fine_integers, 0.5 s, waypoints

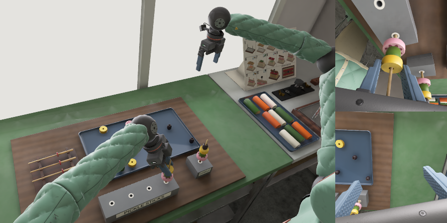R 762 -337 1198, 0 0 -100, 0 -100 0, 110. L 542 80 1022, -39 -31 -87, 62 -78 0, 35. Base. Camera 208 533 1809, 48 -56 -67, -68 -72 12
76191,-33701,119766,-31410,3,28,11000,54248,8025,102232,27172,9524,-7300,3540,0,0,0

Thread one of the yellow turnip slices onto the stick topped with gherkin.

76256,-33689,119721,-31409,2,35,11000,54273,8023,102241,27197,9537,-7301,5136,-2,0,-3
